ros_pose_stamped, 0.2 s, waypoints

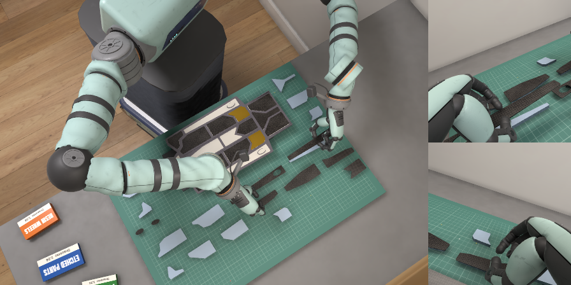R 605 -257 61, 23 44 -86, 89 -45 1, 1, tips 14 28 90, 15 48 92, 5 36 61. L 633 -34 60, -18 -46 -87, -92 38 -1, 7, tips 15 -24 91, 15 -51 92, 5 -37 54. Base. Camera 584 -419 1016, -17 21 -96, 78 62 0
right_pose: {position: {x: 0.6050, y: -0.2572, z: 0.0613}, orientation: {x: -0.820, y: -0.510, z: -0.225, w: 0.131}}
right_gripper: {position: 0.0014}
right_thumb: {thumb_x: 0.0145, thumb_y: 0.0283, thumb_z: 0.0900}
right_index: {index_x: 0.0153, index_y: 0.0483, index_z: 0.0916}
right_middle: {middle_x: 0.0054, middle_y: 0.0362, middle_z: 0.0606}
left_pose: {position: {x: 0.6332, y: -0.0343, z: 0.0604}, orientation: {x: 0.535, y: -0.804, z: 0.149, w: 0.211}}
left_gripper: {position: 0.0071}
left_thumb: {thumb_x: 0.0151, thumb_y: -0.0244, thumb_z: 0.0905}
left_index: {index_x: 0.0151, index_y: -0.0511, index_z: 0.0916}
left_middle: {middle_x: 0.0055, middle_y: -0.0372, middle_z: 0.0545}
base: {forward: 0.0000, left: 0.0000, turn_left: 0.000}

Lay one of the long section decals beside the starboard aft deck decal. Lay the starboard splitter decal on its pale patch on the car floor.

right_pose: {position: {x: 0.5990, y: -0.2587, z: 0.0657}, orientation: {x: -0.840, y: -0.477, z: -0.230, w: 0.123}}
right_gripper: {position: 0.0008}
right_thumb: {thumb_x: 0.0145, thumb_y: 0.0295, thumb_z: 0.0903}
right_index: {index_x: 0.0147, index_y: 0.0490, index_z: 0.0920}
right_middle: {middle_x: 0.0054, middle_y: 0.0366, middle_z: 0.0621}
left_pose: {position: {x: 0.6253, y: -0.0372, z: 0.0646}, orientation: {x: 0.534, y: -0.804, z: 0.148, w: 0.213}}
left_gripper: {position: 0.0000}
left_thumb: {thumb_x: 0.0151, thumb_y: -0.0263, thumb_z: 0.0886}
left_index: {index_x: 0.0159, index_y: -0.0467, index_z: 0.0896}
left_middle: {middle_x: 0.0055, middle_y: -0.0374, middle_z: 0.0542}
base: {forward: 0.0000, left: 0.0002, turn_left: 0.000}
